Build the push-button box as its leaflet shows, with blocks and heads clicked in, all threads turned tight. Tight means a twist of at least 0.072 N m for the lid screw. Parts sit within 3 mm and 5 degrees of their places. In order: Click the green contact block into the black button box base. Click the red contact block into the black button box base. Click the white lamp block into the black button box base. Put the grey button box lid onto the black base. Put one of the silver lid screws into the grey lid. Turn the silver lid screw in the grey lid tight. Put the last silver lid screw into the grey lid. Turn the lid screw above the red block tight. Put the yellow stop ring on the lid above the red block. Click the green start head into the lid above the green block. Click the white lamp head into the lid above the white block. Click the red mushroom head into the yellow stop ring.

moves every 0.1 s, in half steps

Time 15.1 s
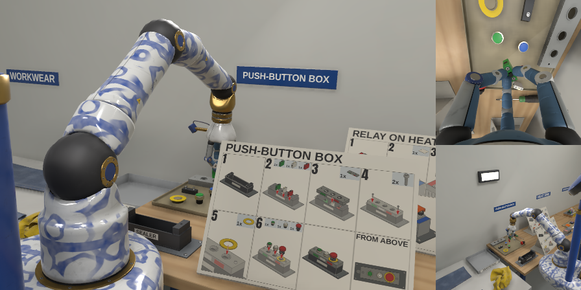C514 R501586542497599512576494565007t500490644i515508646m493500644e469495466

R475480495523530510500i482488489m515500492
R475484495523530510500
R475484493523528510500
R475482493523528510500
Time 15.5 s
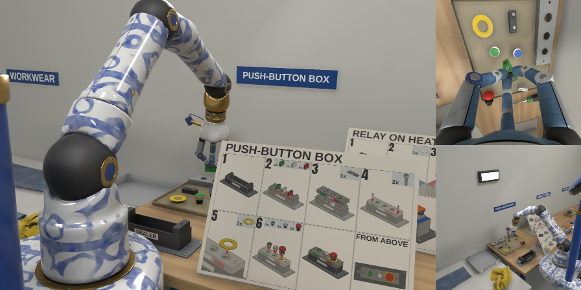C514 R495583542495595530588491546007t500490644i515508646m493501644e467486458

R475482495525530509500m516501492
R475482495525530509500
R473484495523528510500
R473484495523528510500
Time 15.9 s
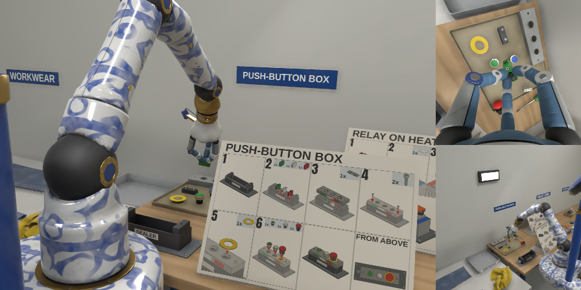C514 R490579541497588547597491524007t500490644i516508646m493501644e465479450

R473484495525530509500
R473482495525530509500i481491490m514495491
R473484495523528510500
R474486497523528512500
